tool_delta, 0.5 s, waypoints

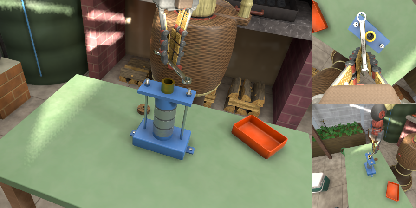R 52 291 568, 0 100 1, -93 0 -37, 13. Camera 547, 4 62 79, 100 -6 0

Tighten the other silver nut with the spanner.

R519458501500500388487
